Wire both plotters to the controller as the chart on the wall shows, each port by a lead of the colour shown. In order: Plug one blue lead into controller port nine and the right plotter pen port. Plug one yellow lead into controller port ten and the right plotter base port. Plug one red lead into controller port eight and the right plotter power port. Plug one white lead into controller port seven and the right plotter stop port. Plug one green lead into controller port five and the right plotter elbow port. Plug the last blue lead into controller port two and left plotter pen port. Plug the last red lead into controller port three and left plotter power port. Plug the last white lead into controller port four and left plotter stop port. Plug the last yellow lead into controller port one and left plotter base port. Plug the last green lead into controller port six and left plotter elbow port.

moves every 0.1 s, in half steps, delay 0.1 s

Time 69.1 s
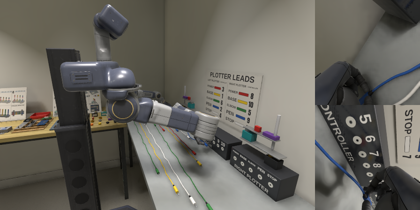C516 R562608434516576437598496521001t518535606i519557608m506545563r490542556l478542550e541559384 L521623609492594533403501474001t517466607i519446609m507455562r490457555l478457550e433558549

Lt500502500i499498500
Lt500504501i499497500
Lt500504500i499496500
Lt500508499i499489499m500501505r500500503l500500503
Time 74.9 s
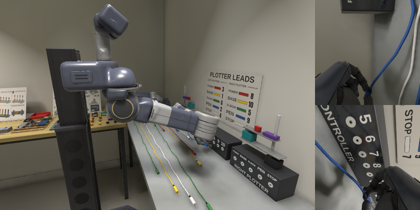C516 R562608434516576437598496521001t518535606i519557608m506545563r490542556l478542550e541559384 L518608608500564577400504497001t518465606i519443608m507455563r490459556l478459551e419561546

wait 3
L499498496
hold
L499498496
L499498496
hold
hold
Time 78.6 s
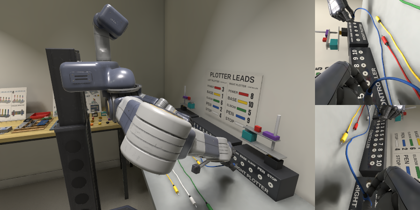C516 R574605388567574510493492599001t518535606i518557608m506545562r490544555l478542550e498531307 L550604469565572525457507590002t517466606i518443608m507455562r490457556l478458551e458567543

R516502466495476505500t501509495i502491495e498532498 L528498405500516508500t502487493i503511493
R518504468495476505500e506532501 L530498404500514508500t501490494i502509494
R526508468495478505500m500499500e524520510 L534502412499514506500t502488494i500511493
R531514471496480503500e533514514 L538510423499512504500t502487493i497513491
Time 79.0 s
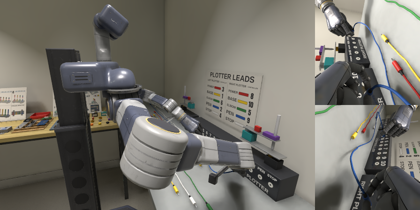C516 R579606381561577519476496597002t518534606i519557608m506546562r490544555l478542550e497536307 L557604447562576518468504595000t517464605i522443608m507455562r490457556l478458551e481563534

R532518477498488502500e531518514 L542518445498508502500t504485492i502516490
R532518486e529522515 L542522465t504483490i503517488
R525516493e518520511 L535522481500502500500t504481488i503519486
R517512495 L527518491
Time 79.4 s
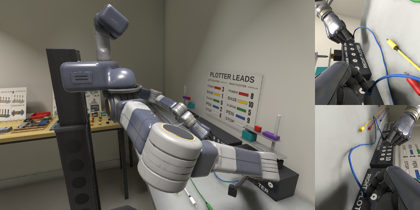C516 R586610376558578523468496595001t518534606i519557608m506545562r490544555l478542550e503540310 L567609435561578515472503596001t517465606i518443608m507455562r490457556l478458551e493562523

R509504496 L514508497t503482489i504517488
L502502500t502486492i502513491r499500499
Lt502491495i501509494m500499499l500500499
R496498503
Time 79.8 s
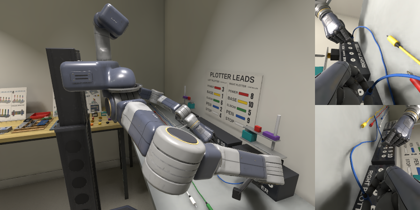C516 R589612375558578522469496595001t518534606i519557608m506545562r490544555l478542550e505542311 L570611434561578515473503596001t517465606i520443608m507455562r490457555l478458551e495561520

Ll500500501
Lm500501501l500500501
R498498502 L497500505
R499496504
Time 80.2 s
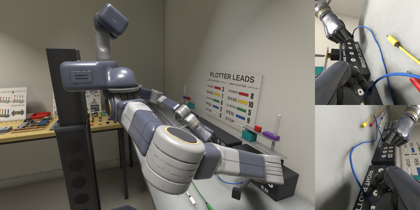C516 R588612375558578522469496595001t518534606i519557608m506545562r490544555l478542550e505542311 L570611434561578515473503596002t518466606i518443608m507455562r489457555l478458551e495561520

L497498505
L496498503
hold
hold
R498498502498498500500 L500500502497500505500
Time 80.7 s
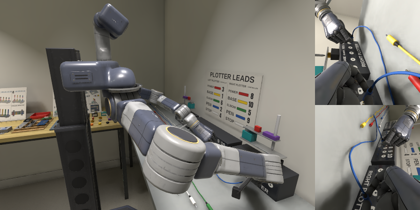C516 R589611376558578522469496595001t518534606i519557608m506545562r490544555l478542550e505542311 L569611435561578515473503596001t518466606i518443608m507455563r489457555l478458551e495561520

R500498502 L505500503496502511500
R505498503 L509500502496504513500
R505498503500500502500 L509498502496504513500
R505498503 L507498503
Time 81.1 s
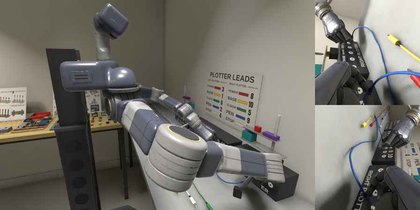C516 R589611376558578522468497595001t518534606i519557608m506545562r490544555l478542550e506542311 L571612435556582512474503597001t518466606i518443608m507455563r489457555l478458551e497557520

R507498503 L507496503
R507498505 L507498503498500500500
R505498505 L507498503
R505498503 L505498505
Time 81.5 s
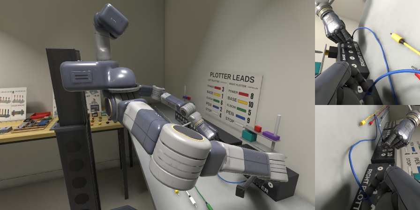C516 R591611377557579522468497595001t518534606i519557608m506545562r490544555l478542550e508542313 L573611435553584510475504597001t518466606i518443608m507455563r489457555l478458551e498555519

R505498503 L505498505
R503498504
Rt500510495i502490494 Lt501489494i502509495r500500501
R500498502t500512494i502488493 Lt501490494
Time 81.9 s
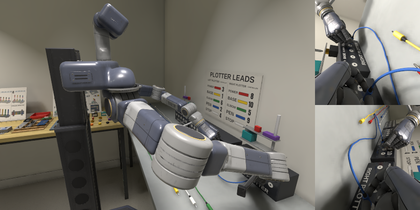C516 R592611377557579522468497595001t518534606i519557608m506545562r490544555l478542550e509542313 L574611436553584510475504597001t518466606i518443608m507455563r489457555l478458551e498554519

Rt501514492i502487491
Rt501516491i501485490 Lt501487493i502511493
Rt502518489i504484489 Lt501485492i502513492
Rt502520487i504482487 Lt501483490i503516490
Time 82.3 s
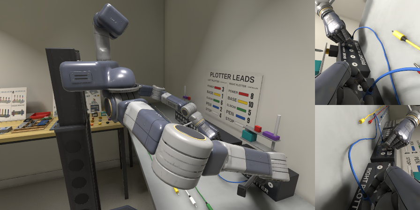C516 R592611377557579522468496595001t518534607i518556608m506545562r490544555l478542550e509542313 L574611436553584510475504597001t518466606i519443608m507455563r490457556l478458551e498554519

R502498502 L500500502t502481488i504517488
L502500502t502480487i503518487
R505498503 L505500503
R507498503 L507500507
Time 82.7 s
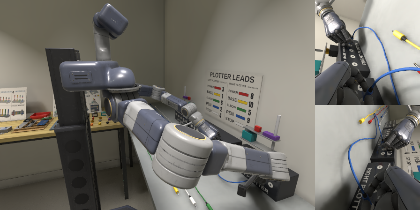C516 R592611377557579522468496595001t518534607i519556608m506545562r490544555l478542550e509542313 L574611436553584510475504597001t518465606i518443608m507455563r490457556l478458551e498554519

R509498502 L510500508e506492497
R511498504 L512500508
hold
hold
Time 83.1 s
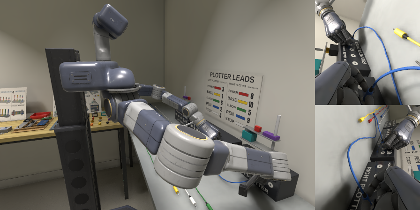C516 R593611377557579523468496595001t518534607i519556608m506545562r490544555l478542550e510543314 L575612436553584510475504597001t519465607i518443608m507455563r490457556l478458551e499553519

hold
R500498502t501516491i503486491 L501500504t500484491i503514492
R496498501t500506497i501495497 L496500501t500494497i501505498
R492500500498500502500t500499500i500501500 L492500500500496500500t500501500i500499500
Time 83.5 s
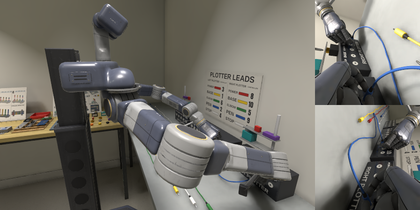C516 R593611377557579522468496595001t518534607i519556608m506545562r490544555l478542550e510542314 L575611436553584510475504597001t519466607i519443608m507455563r490457556l478458551e499553519

R487500496497502507500t500498500i500502500 L485502499500494500500t500502500i500498500
R479502496496504509500t500496500i500504500 L478504494500494500500t501504500i500496499
R475502495497504507500t500496501 L474502493500494500500i500497500
R483500495499502504500t500498500 L483498495t500502500m500500501
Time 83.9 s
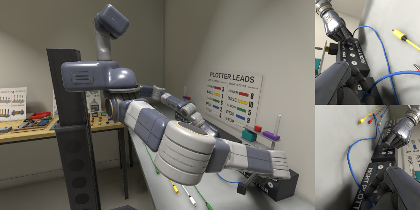C516 R591612377554582520469497595005t518532607i519559608m506545562r490544555l478542550e510540313 L573612436553584512472504596005t519468607i518441608m507455563r490457556l478458551e498555519

Rt500501500i500502500m500499505r500499502l500500503 Lt499500500i499498500m500501505r500500503l500500503
Rt500502499i499502500m500499506r500498506l500499503 Lm500502507r500502506l500501504
Rm500500506r500498504l501498506 Lt499499500m500502508r501504505l501502506
Rt500505500i500495500m500500508r500498508l501497507 Lt499496500i501504501m499500507r500502507l502503506
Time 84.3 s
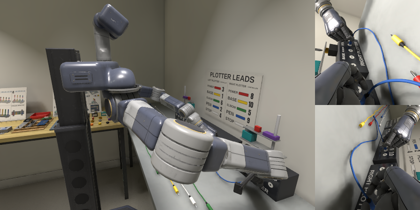C516 R589612376553583519470497595007t518531607i519561608m506544565r490543557l478542552e509539313 L571612435553584513470504595007t519469607i518438608m507456566r490457558l477458552e498557519

Rt499505500 Lt499495500
Ri501495500 Li500505500
Rt500502500i501495500 Li500506500l500500501
Ri500495500 Lt500498500
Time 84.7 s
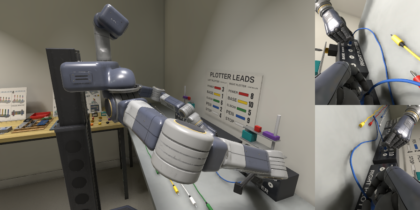C516 R589612376553583519470497595000t517536607i519557608m507544574r490540565l479539559e509539313 L571612435553584513470504595001t518465607i519442608m506457574r490460566l479461559e498557519

Rt500502500i500495500 Lt500504500i501505500
Rt500502498i500496498 L498500502t500499498i501504497
Rt501511493i502488492m500500497r500500498l500501498 Lt501490493i502510492m500500498r500500498l500500498
Rt502519487i504482486r500500497l501500497 Lt501485492i502512491m500500497r500500497l501500497
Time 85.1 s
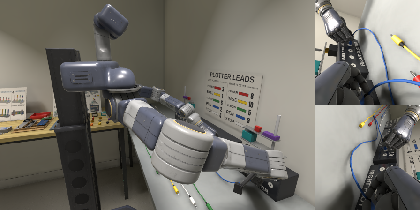C516 R589612376553583519470497595000t517536607i519554609m507544574r490540566l479539559e509539313 L571612435553584513470504595000t518466607i519447608m506457574r490460566l479461560e498557519

Rt503520486i504480485m500500497l501501497 Lt501490496i501509495
Rt502516490i502485489m500500497r500500497l501501497 Lt500492496i499507496m500500497r500500497l501499497
R503496504t502512494i502489493m500500497r500500497 L502498502i501508496m500500497r500500497
R507496505t501509496i501491495m500500497l500500498 L509498506m500500497l500500498
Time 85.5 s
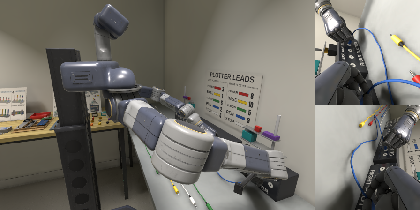C516 R589613376553583519470497595000t518537605i520552607m507544570r490540562l479540556e509539313 L571612435553584513470504595000t517463605i519448607m506457570r490460563l479461557e498557519

R513496506t501510495i502490494m500500497r500500497l500500498 L514500509t501490496i501509495m500500497r500499497l500500498
R517498505t501512493i502488492m500500497l500500498 L517502513t501488494i501511493m501500497l500500498e506488497
R521498504t501515492i501486491m500500497r500501497l500501498 L521502514t500486493i500513492m501500497r500499497l500499498
R525498505t501517491i503485490m500500497l500501498 L525500515t500485492i500514491m500500497l500499498
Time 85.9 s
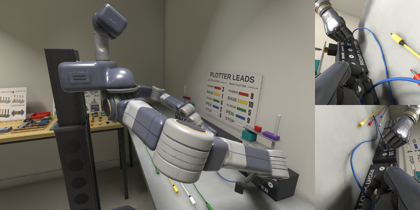C516 R590612376552583519470497595000t518537605i519552608m507544566r490540559l479540553e510540314 L572613435552584513470504595000t520463605i522448607m506456566r490459559l479460554e498556519

R527498505t502518490i504483488 L530500519t501483491i503516489m500499498r500499498
R524498506t502520488i504481486m500501498r500501499l500501499 L528500519t502482490i504518488m500499498l500499499
R525496503 L529500521m500499499r500499499l500499499
Ri504482487r499501499 Li504517489r500499499
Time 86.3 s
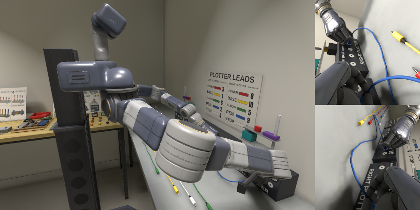C516 R591613377552583520470496595000t519538605i519552607m507544563r490541557l478541551e512540315 L573613435552584512471504596000t519462604i519448606m507456563r490458557l478459552e499555518

Rt502519489r499501499
hold
R523496504 L526500519
R513498504500500498500t501513493i502489492m500499503r500500502l500499501 L514500511500498500500t500488494i502510493m500500502r500500502l500501501
R502498502500500500500t500501500i500502498m500499506r500498506l501498505 L503500504500500500500t499499500i500498499m500500504r500501504l501502505
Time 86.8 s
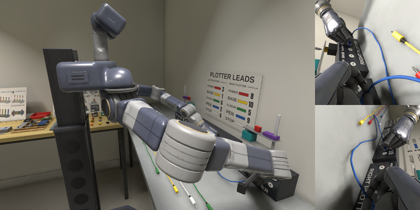C516 R591613377552583520469496595000t519538604i519552607m507545563r490542556l478542551e512541315 L573613435553584512471504596000t519462604i519448606m507455563r490457556l478458551e499555518

R498496502t499493502i498511501m500498508 L498498502t499507504i498489502m500502508r500502508
R496490503t499491503i498513501m500499508r500499507l501499506 L494492501t499509504i498488502m500501508l501501506
R487476498t498490504i498512502m500500503l500499504 L487478498t499510504i498488502m500502505r500501505
R476462492t498495501i499504501m500500502r500499503 L474464493t499504500i499495501m500500502l500501503
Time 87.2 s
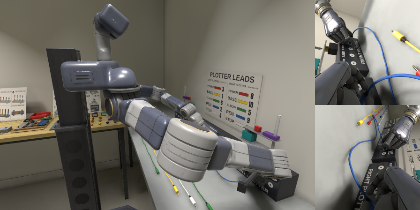C516 R592612377552583520469496595005t519532606i518561607m507543571r490540562l479540556e511540314 L573612436553584512471504596005t518468607i518439607m507457570r490459563l479460556e498555519

R461450487t500499499m500501502r500500502 L459450490500500500500t500500499i500499500m500499502r500500502e498476513
R451446487t500502499 L447446492i500502500l500500501
R446458506502502498500l501500501 L442458517502496502500t500499499
R450478528506508497500t500501500 L440476546503488504500
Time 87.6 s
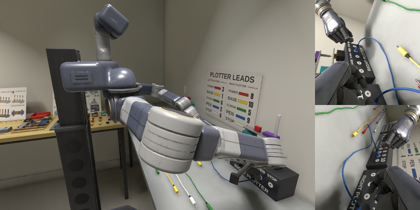C516 R583601374553583520470496595011t517529607i517565608m507544574r490540566l478539559e503532310 L564602434552584512471504596010t518471607i517435608m507456574r490460566l479461560e497551522

R460490534509514494500 L444486568505480507500e462494544
R469494530511518492500 L450492579508472511500e465486539
R478496521508516490500 L462496568508472509500e472484532
R485496515507512493500 L474500552505478507500e480490520
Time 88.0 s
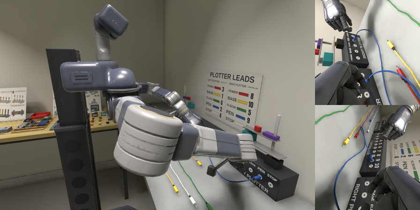C516 R575599381559579519480491598010t517529607i517565608m507544574r490540566l479539560e494531306 L552599449545586524455498589010t518471606i518436608m507456574r490460566l479461560e489549532

R488496513507510493500 L481500547505480507500e484494513
R489498514507510493500 L481500547505480507500
R487498515505510495500 L480498545505482507500
R486496513503512495500 L480498543505482507500
